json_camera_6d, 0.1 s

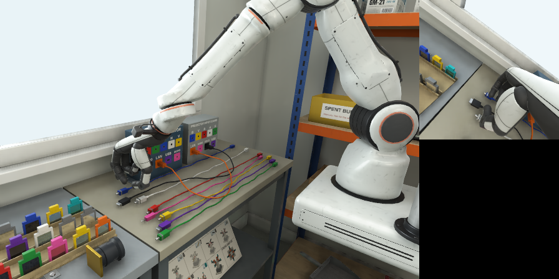R -231 137 806, -11 96 25, -83 -22 52, 12, tips 25 43 154, 24 91 157, 9 62 105, -14 57 94, -30 55 85. Base. Camera 427, 6 -95 -30
{"arm": {"position": [-0.231, 0.137, 0.806], "rotation": [-0.554, 0.148, -0.819, -0.826, -0.222, 0.519], "gripper": 0.012, "thumb": [0.025, 0.043, 0.154], "index": [0.024, 0.091, 0.157], "middle": [0.009, 0.062, 0.105], "ring": [-0.014, 0.057, 0.094], "little": [-0.030, 0.055, 0.085]}, "base": [0.000, 0.000, 0.000]}

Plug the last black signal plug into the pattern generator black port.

{"arm": {"position": [-0.232, 0.137, 0.807], "rotation": [-0.553, 0.143, -0.821, -0.826, -0.220, 0.519], "gripper": 0.013, "thumb": [0.025, 0.043, 0.154], "index": [0.024, 0.090, 0.157], "middle": [0.009, 0.062, 0.105], "ring": [-0.014, 0.058, 0.093], "little": [-0.030, 0.055, 0.085]}, "base": [0.000, 0.000, 0.000]}
